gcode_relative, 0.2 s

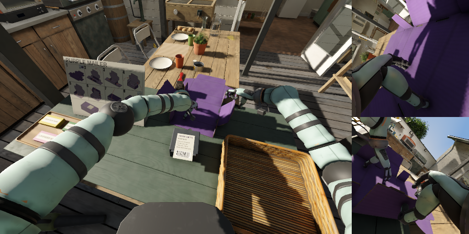R 591 -267 123, 22 32 -92, 68 63 38, 28, tips 13 12 90, 13 67 91, 5 36 63. L 616 -81 12, 11 10 -99, -74 67 -1, 81, tips 13 10 102, 18 -89 104, 3 -91 105. Base. Head 0 45. Camera 125 0 579, 63 0 -78, 0 -100 0

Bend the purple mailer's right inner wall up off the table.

T1 G91 G1 X11.5 Y27.7 Z8.6 A1.5 B-0.4 C0.0 S28.1
T1 M100 (thumb) 1.2 -0.8 -0.5
T2 M100 (middle) 0.7 0.2 0.9
